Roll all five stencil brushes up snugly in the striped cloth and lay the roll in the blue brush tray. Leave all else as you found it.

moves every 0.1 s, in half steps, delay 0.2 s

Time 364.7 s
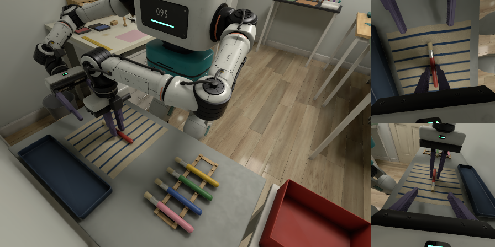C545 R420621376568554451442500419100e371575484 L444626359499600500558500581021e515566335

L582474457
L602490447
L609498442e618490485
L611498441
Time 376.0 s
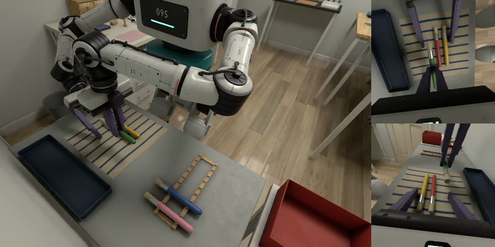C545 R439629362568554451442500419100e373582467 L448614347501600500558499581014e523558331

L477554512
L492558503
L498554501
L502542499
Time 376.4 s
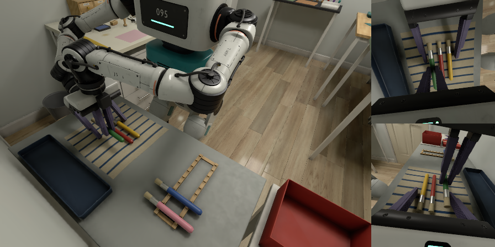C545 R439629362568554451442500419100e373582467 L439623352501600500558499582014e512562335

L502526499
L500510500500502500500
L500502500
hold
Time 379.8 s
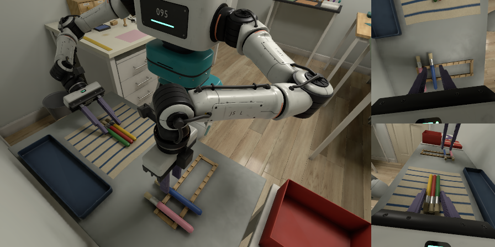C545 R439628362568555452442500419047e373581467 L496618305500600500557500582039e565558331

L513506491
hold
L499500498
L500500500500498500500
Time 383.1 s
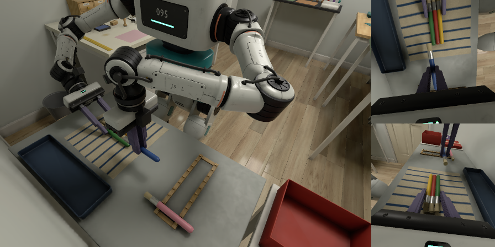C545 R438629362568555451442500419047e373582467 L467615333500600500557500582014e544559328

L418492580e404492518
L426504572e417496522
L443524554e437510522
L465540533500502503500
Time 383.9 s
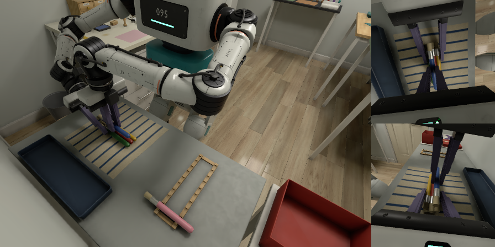C545 R438629362568555451442500419047e373582467 L443623357500600500559500581014e514562334

L500506500
hold
hold
hold
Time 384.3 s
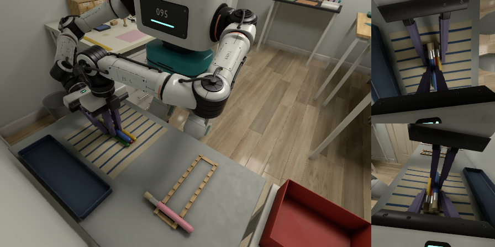C545 R438629362568555451442500419047e373582467 L442627357500600500559500581014e514565335

L500500500500500500510
L500500500500500500507
hold
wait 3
L500486500
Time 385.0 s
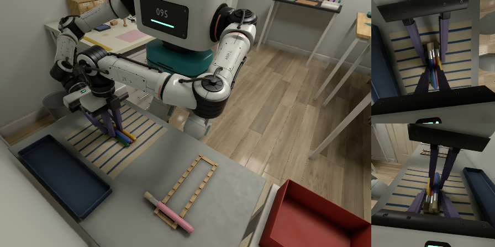C545 R438629362568555451442500419047e373582467 L443627357500600500559500581021e514565335

L499462498
L504446492500500500518
L516444481
L532458459
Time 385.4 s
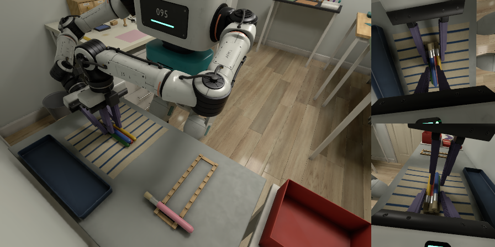C545 R438629362568555451442500419048e373582467 L442621357500600500559500581021e514563334

L553484431
L569502415500498500500
L574506408e586492482
L574506408
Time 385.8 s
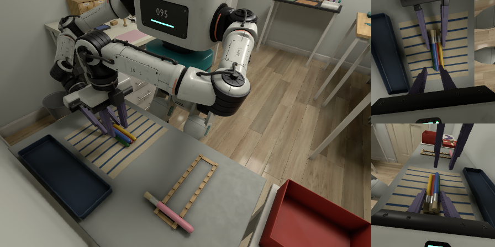C545 R438629362568555451442500419048e373582467 L452614345500600500558500581039e522559331

L572506409499498498500
L572506409
L573506407
L573506407500498500500
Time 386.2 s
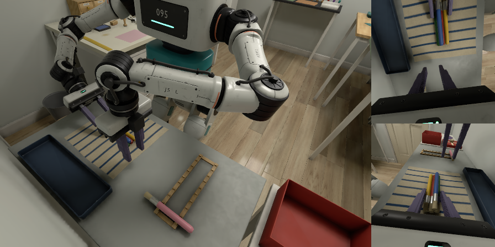C545 R438629362568555451442500419048e373582467 L468616325500600500557500582039e541559328

L571506408
L569508415
L560510423499498498500e528492504
L548514437
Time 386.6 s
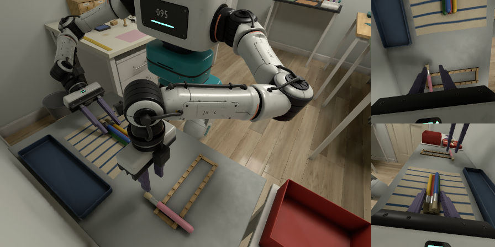C545 R438629362568555451442500419047e373582467 L484617304500600501556500583039e554558329

L539518452
L525516469
L511506487
hold
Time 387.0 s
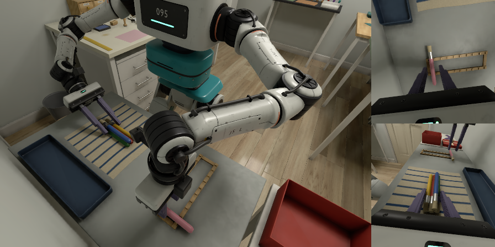C545 R438629362568555451442500419048e373582467 L494620292500600501556499583039e558558330

L500500500
hold
L500508500
L500522500500502500500
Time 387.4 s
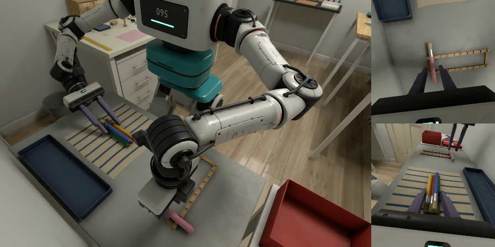C545 R438629362568555451442500419048e373582467 L495621291500600500556500583039e559558330

L499532498500504500500
L499532498
L498524501
L498516501
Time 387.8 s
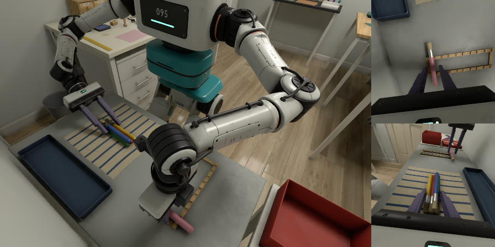C545 R438629362568555451442500419048e373582467 L495626291500600500557500582039e559560330

L500508500
hold
hold
L500500500498500501460
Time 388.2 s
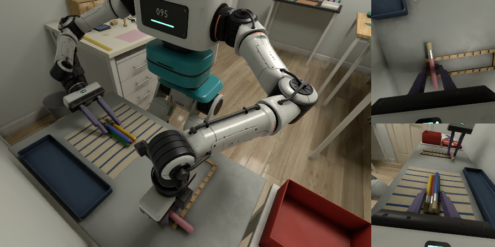C545 R438629362568555451442500419048e373582467 L495629291500600500557500582039e559561330

hold
L500500500500500500500
hold
hold
hold
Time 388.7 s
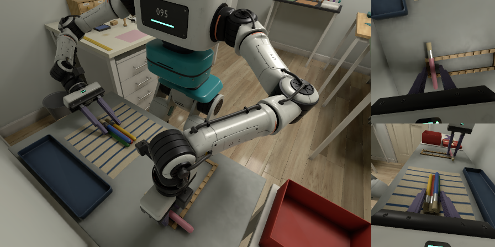C545 R438629362568555451442500419048e373582467 L495629291500600500557500582039e559562330

hold
hold
L500486500
L500464500
L491450514498500501500
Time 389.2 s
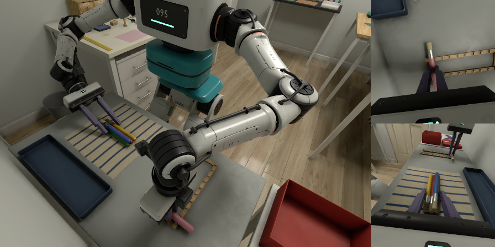C545 R438629362568555451442500419048e373582467 L495629291500600500557500582014e559562330

L473448537494500505500
L457460559490500507500e510482500
L444478576487500509500e508492501
L440490587487500509500
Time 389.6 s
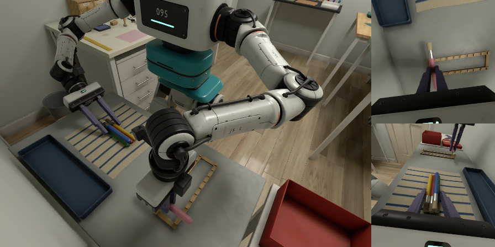C545 R438629362568555451442500419048e373582467 L492619295498600497557503582014e560559330

L438494588487500509500
L437496586487502512500
L435496587487502512500
L438494588486500511500
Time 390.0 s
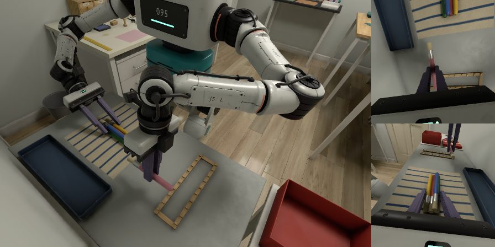C545 R438629362568555451442500419048e373582467 L479616313491599486556517581014e559558330

L438494588486500511500
L435494587486502511500e426502495
L437494586487502509500
L438492588487500512500
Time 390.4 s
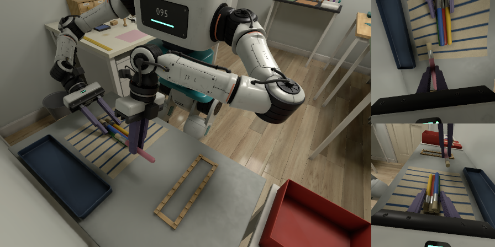C545 R438629362568555451442500419048e373582467 L465615332482595474555531577014e549561329

L438494588487500512500
L445506578487502509500
L458524558490502507500
L475540533
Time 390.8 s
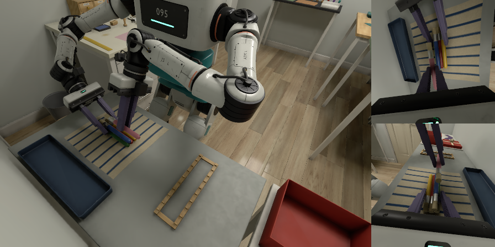C545 R438629362568555451442500419048e373582467 L451613352474589464552545573014e527562330

L491550512
L500546503
L500530500
L500516500498500501500
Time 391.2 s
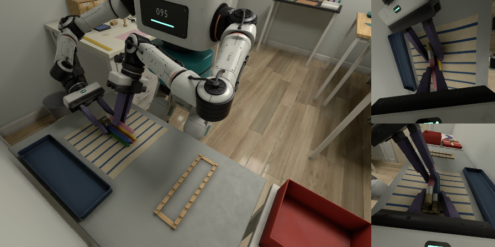C545 R438629362568555451442500419048e373582467 L445621360471587460551549570014e517567334

hold
hold
L500500500
hold
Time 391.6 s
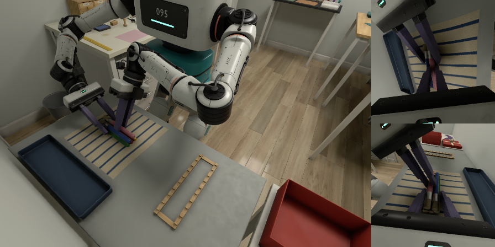C545 R438629362568555451442500419048e373582467 L445626360470586459551550570014e518570335

L500500500500500500510
L500500500500500500507
hold
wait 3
L505488506
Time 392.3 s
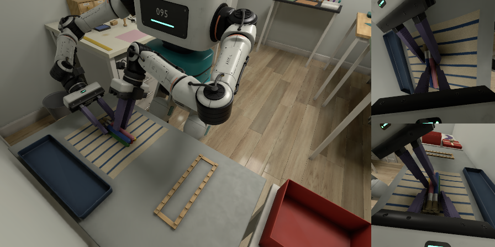C545 R438629362568555451442500419048e373582467 L445626360470586459551550570021e518570335

L512466516
L515456504505500496504
L515464474513500491500
R500500500500500500514 L513482443519498486500
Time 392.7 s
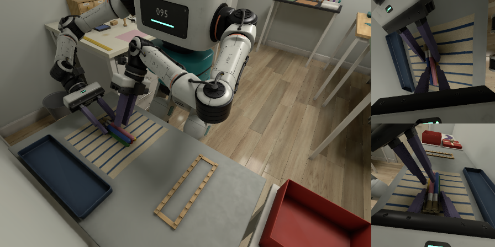C545 R438629362568555451442500419048e373582467 L446621362470587460551550570021e517569334

L506498424521500485500
L504506415523500483500
L505508412524500482500
L504510410523500483500
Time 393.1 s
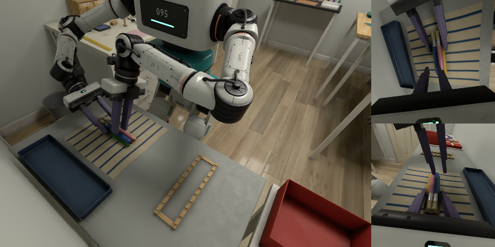C545 R438629362568555451442500419048e373582467 L449618349481594473555533576025e526564331

L502510412523500483500
R490494507 L504514418521500485500
R474480519 L503522426519500486500
R461468528 L502532446513500491500
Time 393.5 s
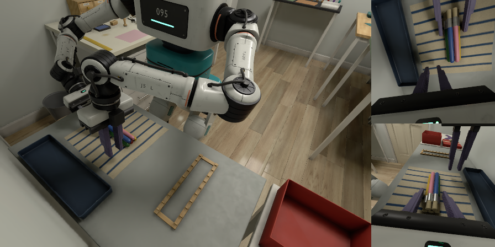C545 R438628362568555451442500419062e373582467 L449620329494600492558510581025e528562330

R451462531 L501544474
R449466522506500508464 L501546492e501514502
R451478504515500521500 L500534500
R452490486525498534500 L500518500
